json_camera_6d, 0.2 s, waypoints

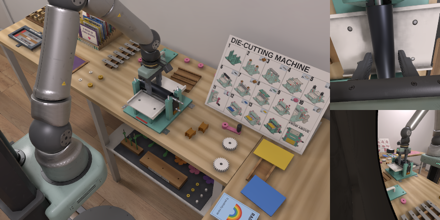R -43 -91 1261, 5 68 74, -63 59 -50, 48. Camera 981, -5 -67 -74
{"arm": {"position": [-0.043, -0.091, 1.261], "rotation": [0.774, 0.439, -0.456, -0.631, 0.593, -0.500], "gripper": 0.048}}

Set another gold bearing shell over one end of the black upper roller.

{"arm": {"position": [-0.042, -0.109, 1.234], "rotation": [0.798, 0.413, -0.439, -0.599, 0.623, -0.504], "gripper": 0.048}}
